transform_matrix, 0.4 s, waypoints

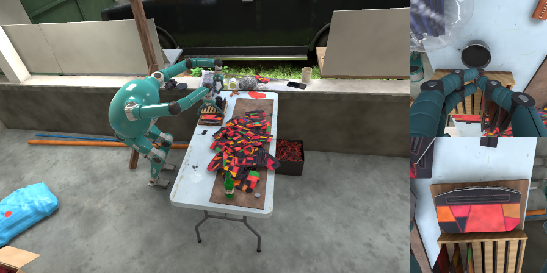R 592 13 83, -1 0 -100, -100 -1 1, 126, tips 0 -94 132, 12 91 135, -12 93 134. L 594 321 92, 1 -34 -94, 100 1 1, 0, tips 0 6 144, 12 -9 146, -12 -9 146. Base. Camera 1077 -1576 1312, -25 71 -66, 97 23 -11
right matrix: 0.013 -1.000 -0.006 0.592 -1.000 -0.013 -0.001 0.013 0.001 0.006 -1.000 0.083; gripper: 0.126; thumb: 0.000 -0.094 0.132; index: 0.012 0.091 0.135; middle: -0.012 0.093 0.134
left matrix: -0.005 1.000 0.008 0.594 0.940 0.007 -0.340 0.321 -0.340 0.006 -0.940 0.092; gripper: 0.000; thumb: 0.000 0.006 0.144; index: 0.012 -0.009 0.146; middle: -0.012 -0.009 0.146
base: 0.000 0.000 0.000

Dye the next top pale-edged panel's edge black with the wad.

right matrix: 0.015 -1.000 -0.004 0.592 -1.000 -0.015 -0.003 0.018 0.003 0.004 -1.000 0.030; thumb: 0.000 -0.093 0.133; index: 0.012 0.093 0.134
left gripper: 0.001; thumb: 0.000 -0.017 0.130; index: 0.012 0.009 0.137; middle: -0.012 0.009 0.137
